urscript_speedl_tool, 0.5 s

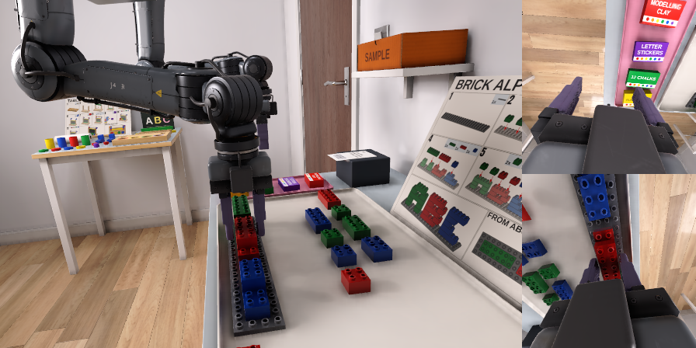R -44 236 495, 0 100 0, -99 0 -12, 40. L -6 182 961, 0 100 0, 0 0 -100, 94. Base. Camera 1062, -2 28 96, 100 7 0

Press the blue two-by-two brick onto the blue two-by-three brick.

speedl(in_tool([0.000, 0.000, -0.038, 0.00, 0.00, 0.00]), a=5) # right
rq_move(135) # right
speedl(in_tool([0.000, 0.000, 0.000, 0.00, 0.00, 0.00]), a=5) # left
rq_move(0) # left
set_base([0.000, 0.000, 0.000])
